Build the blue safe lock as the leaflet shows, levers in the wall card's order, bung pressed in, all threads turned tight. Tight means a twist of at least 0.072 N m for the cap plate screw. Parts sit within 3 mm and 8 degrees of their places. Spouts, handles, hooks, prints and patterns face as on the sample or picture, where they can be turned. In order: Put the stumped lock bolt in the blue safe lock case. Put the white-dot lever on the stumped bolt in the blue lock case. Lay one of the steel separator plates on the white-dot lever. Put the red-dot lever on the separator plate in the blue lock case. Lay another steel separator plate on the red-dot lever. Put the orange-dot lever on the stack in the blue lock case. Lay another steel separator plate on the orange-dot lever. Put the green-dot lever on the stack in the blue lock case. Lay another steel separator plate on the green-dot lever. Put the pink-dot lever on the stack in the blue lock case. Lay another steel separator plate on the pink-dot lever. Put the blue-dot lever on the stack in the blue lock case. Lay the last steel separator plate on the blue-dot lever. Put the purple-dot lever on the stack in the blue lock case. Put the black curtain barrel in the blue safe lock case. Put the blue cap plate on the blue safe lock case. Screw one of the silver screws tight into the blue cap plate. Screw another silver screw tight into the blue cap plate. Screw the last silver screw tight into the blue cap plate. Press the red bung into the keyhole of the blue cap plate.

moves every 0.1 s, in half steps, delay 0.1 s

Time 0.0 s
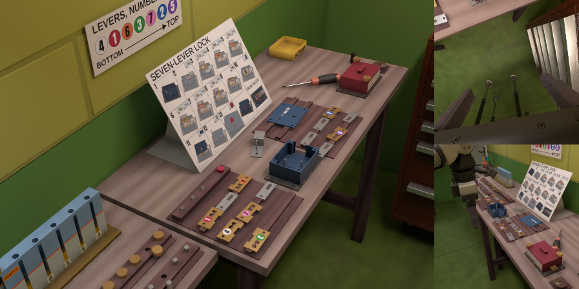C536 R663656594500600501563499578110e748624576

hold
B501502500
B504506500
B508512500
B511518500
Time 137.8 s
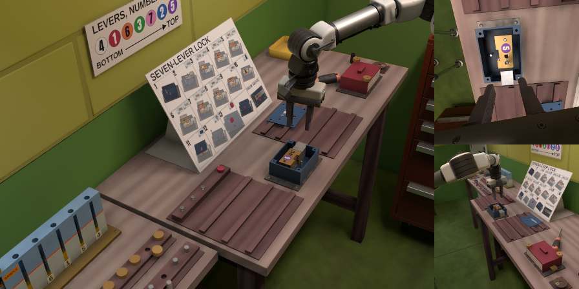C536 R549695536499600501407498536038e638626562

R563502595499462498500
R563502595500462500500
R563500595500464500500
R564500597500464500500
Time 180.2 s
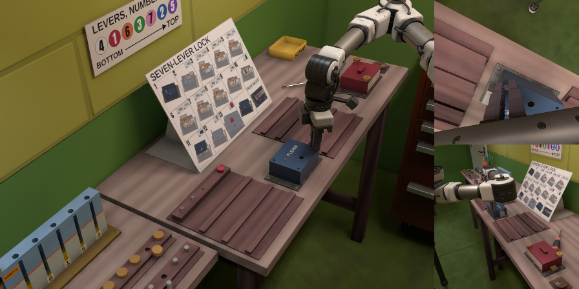C536 R557712528500600500500500400008e618648595

R500502500502622499500e501492502
R500502500501622497500
R500502500501622497500
R500502500502622499500e501494502
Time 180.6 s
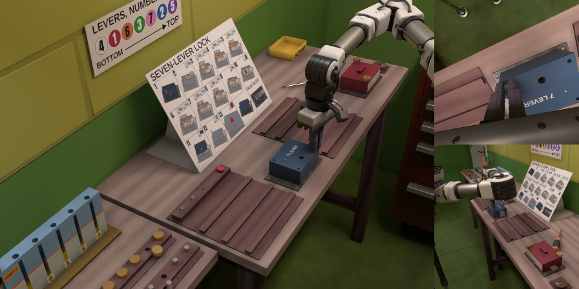C536 R557712528500600500416500445008e618645595

R500502500502622499500
R500502500502622499500
R500502500500614500500
R500502500500572500500
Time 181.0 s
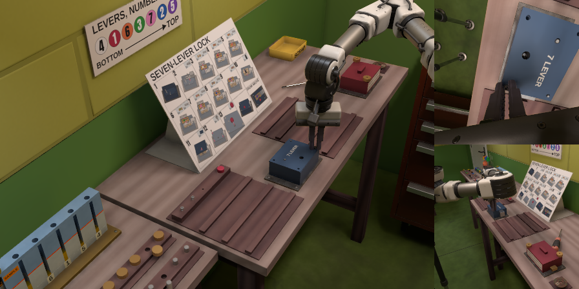C536 R557712528500600500402500518008e618644595

R500502500500528500500
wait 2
R500502500500500500510
R500502500500498500505
hold
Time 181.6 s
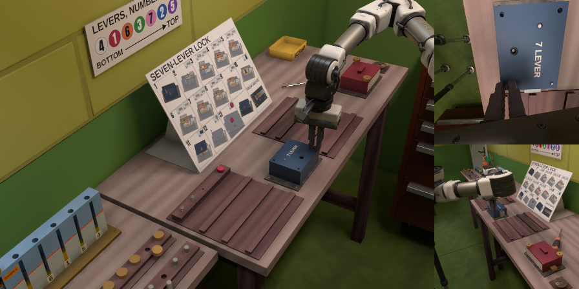C536 R557712528500600500408500540008e618642595

hold
hold
hold
hold
hold
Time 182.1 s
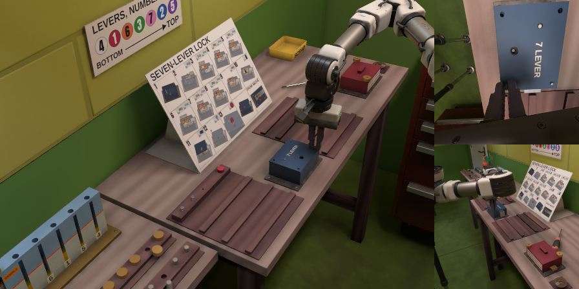C536 R557712528500600500408500540013e618643595

R500500500500492500500
R500500500500452500500
R500500500500410500500
R500500500500386500500e499514503
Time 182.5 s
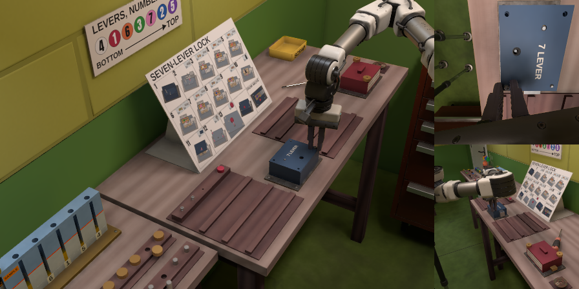C536 R557712528500600500404500527013e618643595

R500498500500382500500
R500498500498382501500
R500500500498382501500
R500500500500380500500
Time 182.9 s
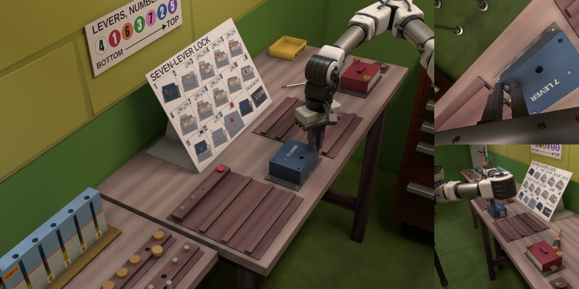C536 R557712528500600500421500438013e618646595

R498500501501380502500e498514501
R498500501498382501500
R500500500498382501500
R500500500500382500500
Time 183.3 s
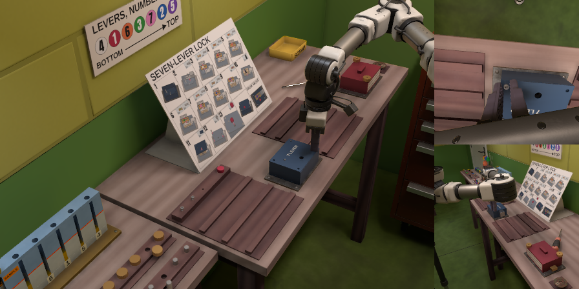C536 R557712528500600500485500401013e618648595

R500500500500380500500
R500500500498380501500
R500500500498382501500
R500500500498382501500
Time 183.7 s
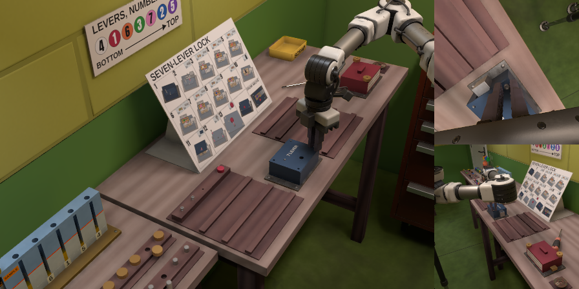C536 R557712528500600500565500424013e618649595

R500500500500382500500
R500500500500382500500
R500500500498380501500e500516500
R500500500498380501500
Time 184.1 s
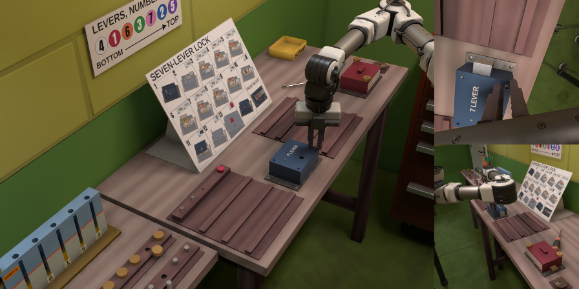C536 R557712528500600500600500499013e618650596

R500500500499382503500
R500500500501382502500
R500498500500382500500
R500500500500380500500
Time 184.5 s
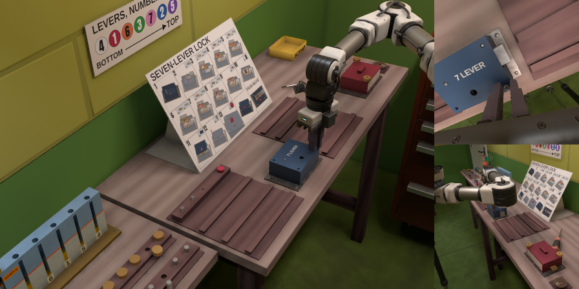C536 R557712529499600500566501575013e618652596

R500500500498388501500e503512501
R500500500500428500500
hold
hold
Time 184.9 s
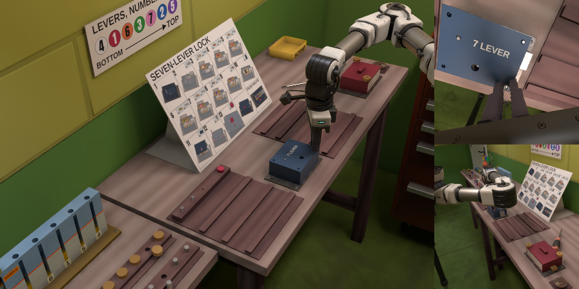C536 R557712528500600500497500600013e618653596

R500500500500500500500
hold
hold
R500500500500500500487
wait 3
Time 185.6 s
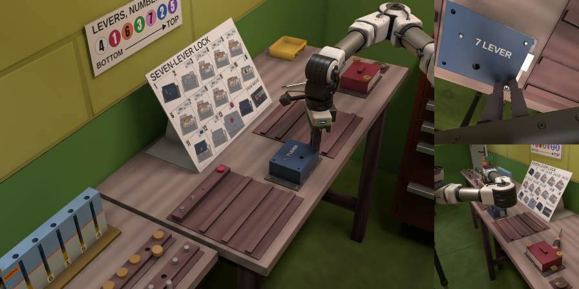C536 R557712528500600500496500600013e618653596

hold
hold
R500500500500508500500
R500502500500548500500
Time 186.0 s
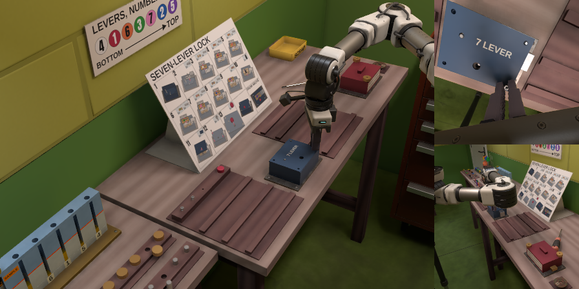C536 R557712528500600500496500600007e618653596

R500502500500592500500
R500502500500614500500
R500502500500618500500e499498498
R500502500499618498500
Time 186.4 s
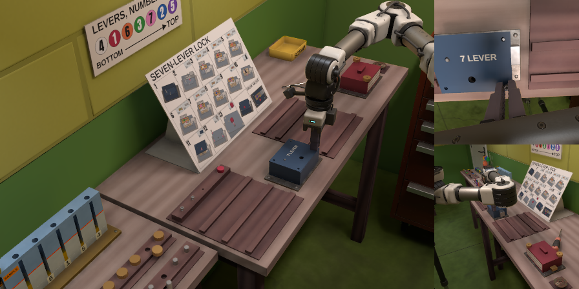C536 R557712528499600500558501582007e618652596

R500502500499620498500
R500502500502620499500
R500502500502618499500e497496499
R500502500500618500500
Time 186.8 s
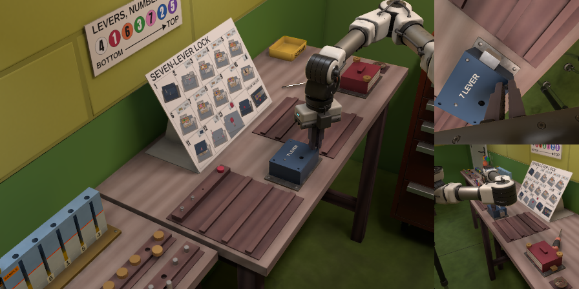C536 R557712529499600500600501509007e618650596

R500502500500620500500
R498502501500620500500
R498502501500618500500
R498502501500618500500e499494498
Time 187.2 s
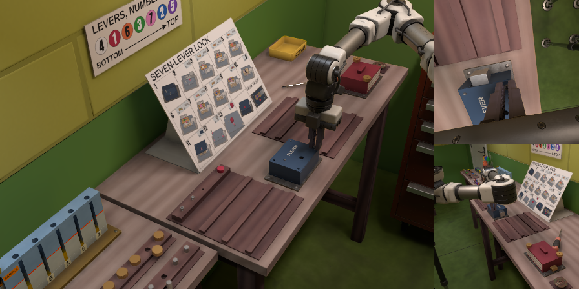C536 R557712529499600500579501439007e618649596

R498502501501620497500
R498502501501620497500e498498501
R498502501502620499500
R498502501501618502500
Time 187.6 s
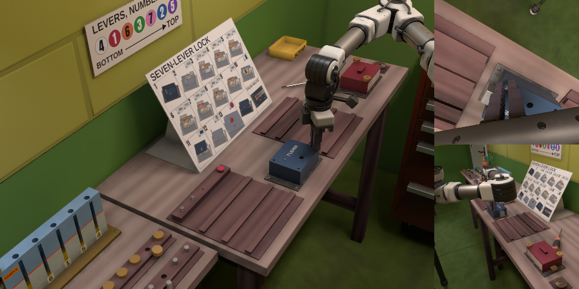C536 R557712528500600500495500400007e618647595

R498502501502618499500
R498502501502620499500
R498502501502620499500e496494498
R498502501502618499500
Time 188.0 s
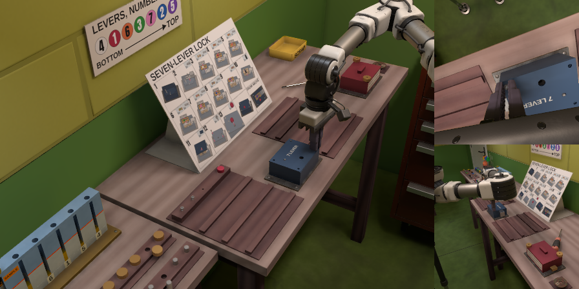C536 R557712528500600500421500439007e618645595

R499502503502618499500
R499502503502620499500
R499502503502612499500
R499502503502572499500
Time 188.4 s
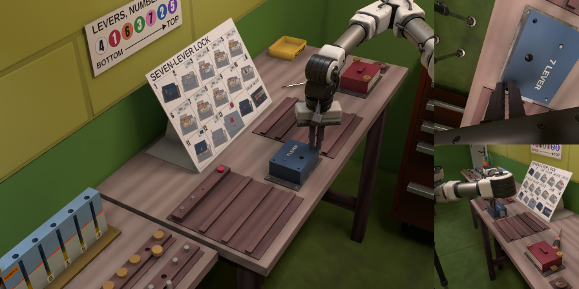C536 R557712528500600500402500520007e618643595

hold
hold
R499502503500500500500
R500500500
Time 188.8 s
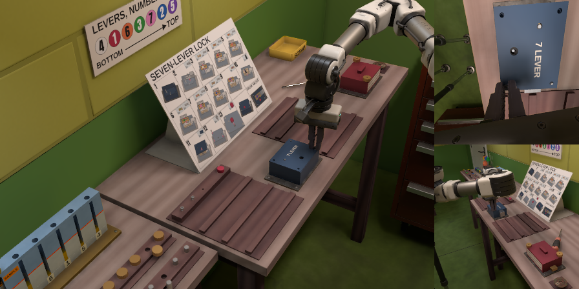C536 R557712528500600500408500540007e618642595

hold
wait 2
R500500500500500500510
R500500500500500500506
hold
